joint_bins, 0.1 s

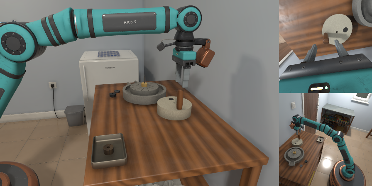R joints 14 31 57 0 92 -4, 927 -221 963, 0 0 -100, 19 98 0, 59. Camera 537 -803 1185, 32 87 -37, 94 -35 -1

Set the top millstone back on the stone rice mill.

128 128 134 128 123 126 137
